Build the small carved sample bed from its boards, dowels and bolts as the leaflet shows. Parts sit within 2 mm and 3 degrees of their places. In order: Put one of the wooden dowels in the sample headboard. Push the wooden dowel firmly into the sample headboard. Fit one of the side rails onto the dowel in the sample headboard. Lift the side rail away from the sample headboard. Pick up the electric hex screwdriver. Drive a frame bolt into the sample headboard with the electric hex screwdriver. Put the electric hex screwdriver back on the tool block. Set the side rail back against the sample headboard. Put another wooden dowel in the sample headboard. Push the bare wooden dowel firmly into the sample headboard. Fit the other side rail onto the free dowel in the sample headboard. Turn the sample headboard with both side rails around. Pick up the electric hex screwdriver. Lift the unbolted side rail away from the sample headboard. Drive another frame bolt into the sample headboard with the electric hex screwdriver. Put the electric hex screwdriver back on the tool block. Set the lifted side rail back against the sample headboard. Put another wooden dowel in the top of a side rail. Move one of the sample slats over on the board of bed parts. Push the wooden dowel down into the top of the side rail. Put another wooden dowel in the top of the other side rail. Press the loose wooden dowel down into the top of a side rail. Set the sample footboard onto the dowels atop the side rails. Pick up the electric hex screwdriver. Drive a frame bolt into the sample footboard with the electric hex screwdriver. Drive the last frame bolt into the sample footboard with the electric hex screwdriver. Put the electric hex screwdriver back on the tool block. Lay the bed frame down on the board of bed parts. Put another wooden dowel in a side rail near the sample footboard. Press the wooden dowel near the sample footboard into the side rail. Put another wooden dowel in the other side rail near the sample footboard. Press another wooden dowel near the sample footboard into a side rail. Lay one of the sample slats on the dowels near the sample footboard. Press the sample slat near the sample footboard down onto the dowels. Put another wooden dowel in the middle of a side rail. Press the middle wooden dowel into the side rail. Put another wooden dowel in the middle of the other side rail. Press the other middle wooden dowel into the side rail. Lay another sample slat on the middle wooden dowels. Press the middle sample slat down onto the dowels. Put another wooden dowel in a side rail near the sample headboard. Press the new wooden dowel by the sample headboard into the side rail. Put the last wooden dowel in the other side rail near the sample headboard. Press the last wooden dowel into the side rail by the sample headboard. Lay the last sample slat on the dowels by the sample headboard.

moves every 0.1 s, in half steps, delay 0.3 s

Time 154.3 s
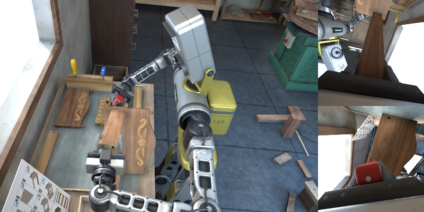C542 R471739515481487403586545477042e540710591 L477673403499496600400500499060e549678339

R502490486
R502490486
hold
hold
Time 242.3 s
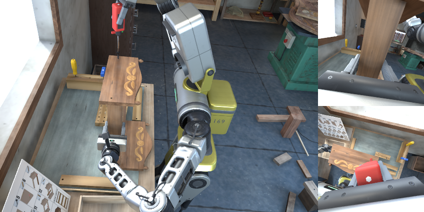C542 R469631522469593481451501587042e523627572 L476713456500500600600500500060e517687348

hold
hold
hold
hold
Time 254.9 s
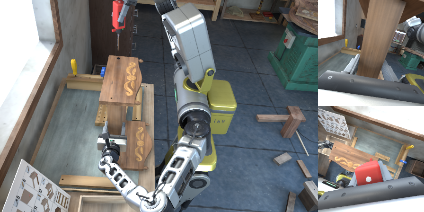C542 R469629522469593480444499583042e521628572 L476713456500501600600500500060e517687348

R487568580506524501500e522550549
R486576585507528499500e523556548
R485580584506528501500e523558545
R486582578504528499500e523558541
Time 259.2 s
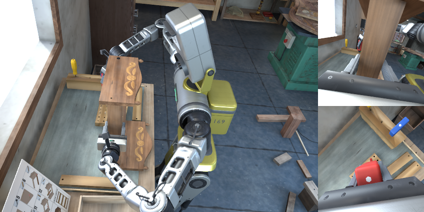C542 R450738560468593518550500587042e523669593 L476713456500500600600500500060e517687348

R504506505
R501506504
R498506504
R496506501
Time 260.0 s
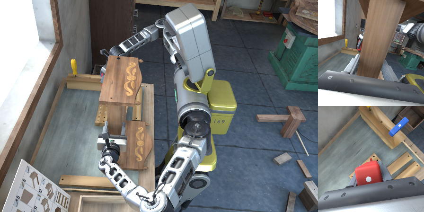C542 R450738560469593518550500587042e522669593 L476713456500500600600500500060e517687348

R502506499
hold
hold
hold
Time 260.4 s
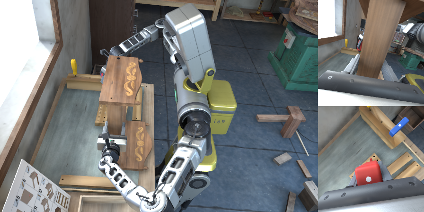C542 R451738560469593518550500587042e523670593 L476713456500500600600500500060e517687348

hold
hold
hold
hold
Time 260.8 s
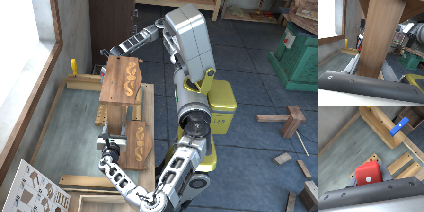C542 R451738560468593518550500587042e523670593 L476713456500500600600500500060e517687348

hold
hold
hold
R501492502
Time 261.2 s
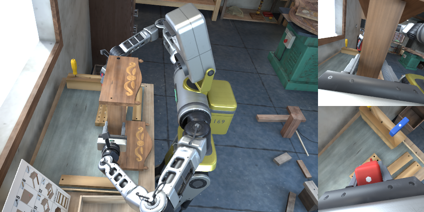C542 R451738560468593518550500587042e523670593 L476713456500500600600500500060e517687348

R501476502
R500456503
R499446506
R499454508500502500500
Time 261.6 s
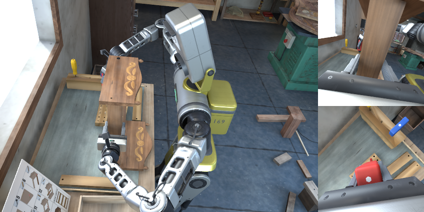C542 R451737560469593518550500587042e523669593 L476713456500501600600500500060e517687348

R499466508
R501482504
R500494500501500502500
hold
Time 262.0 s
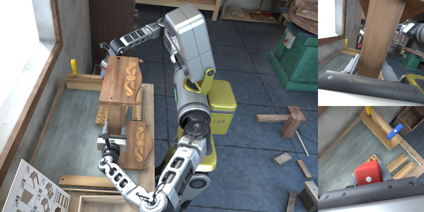C542 R451727561469593518551500586042e526668594 L476713456500500600600500500060e517687348

hold
R500498500
hold
R500502500
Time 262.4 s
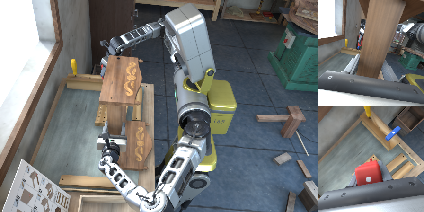C542 R451726561469593519551500586042e526668594 L476713456500500600600500500060e517687348

R500508497
R501520494
R502532493
R504536492
R502534493
R501528494
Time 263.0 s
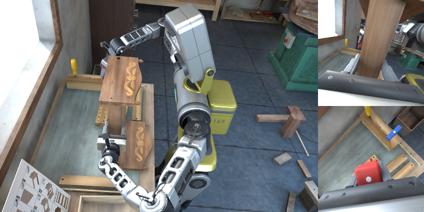C542 R451731561469593519551500586042e525669594 L476713456500500600600500500060e517687348

R500518497
R500510500
R500508500
R500506500
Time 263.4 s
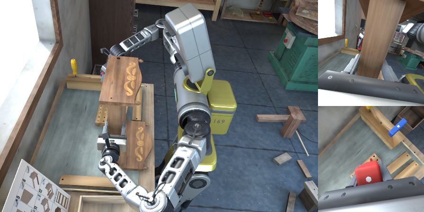C542 R451737559469593519551500586042e523670593 L476713456500501600600500500060e517687348

hold
R500506500
R497506500
R499506498
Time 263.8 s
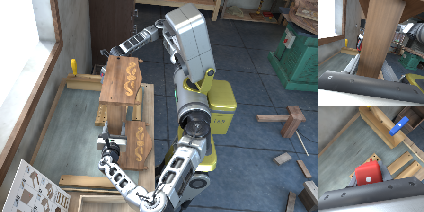C542 R451738559468593519551500586042e523670593 L476713456500500600600500500060e517687348

R505506496
R507506497
R508506501
R507506505
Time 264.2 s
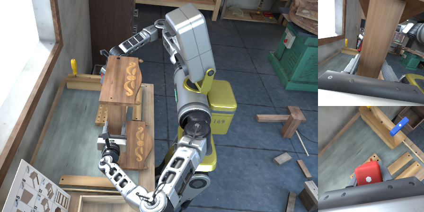C542 R450738559468593519551500586042e522670593 L476713456500501600600500500060e517687348

R503506507
R499506506
R496506501
hold
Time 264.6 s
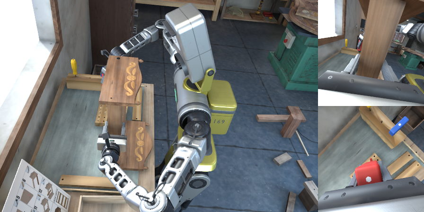C542 R451738559468593519551500586042e523671594 L476713456500500600600500500060e517687348

R502506499
R503506497
hold
hold
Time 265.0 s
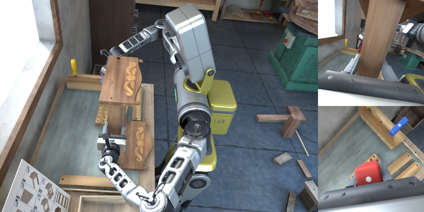C542 R451738560469593519551499586042e523670593 L476713456500500600600500500060e517687348

hold
hold
hold
hold
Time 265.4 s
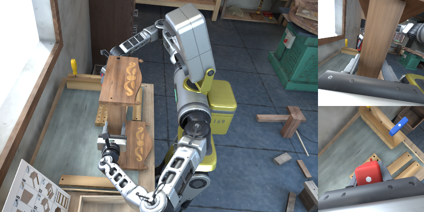C542 R451738559468593519551500586042e523670593 L476713456500500600600500500060e517687348

hold
hold
hold
hold
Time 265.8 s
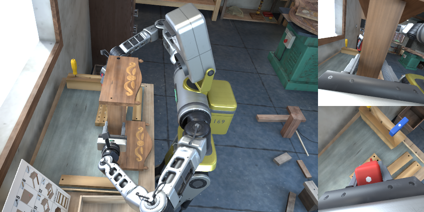C542 R451738559468593519551500586042e523670593 L476713456500500600600500500060e517687348

hold
R503498500
R503488500
R500472500e507490502
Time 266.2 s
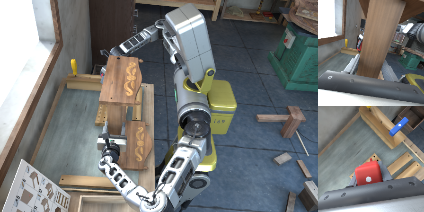C542 R451738559468593519551500586042e523670593 L476713456500500600600500500060e517687348

R500458500e510484502
R501456504
R501460507500500500500
R499470508
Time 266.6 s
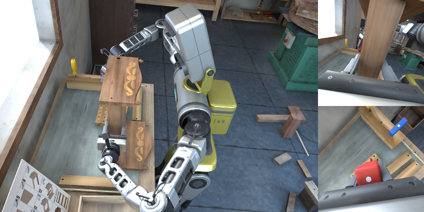C542 R451734559468593518551500586042e524669594 L476713456500500600600500500060e517687348

R499480508498500501500
R499490506
hold
hold
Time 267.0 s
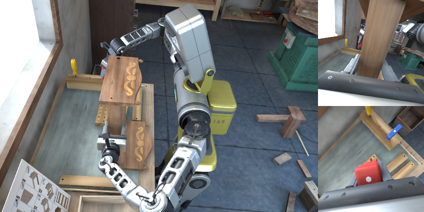C542 R451727561468593518551500586042e526668594 L476713456500500600600500500060e517687348

hold
hold
R500500500
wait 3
R502506499
R502516496
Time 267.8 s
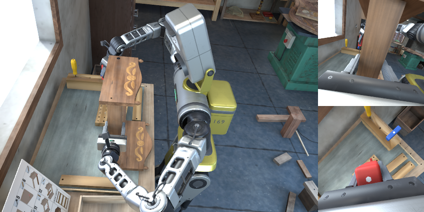C542 R451726561468593518551501586042e526668594 L476713456500500600600500500060e517687348

R503526495
R502534493
R502534493
R502530493
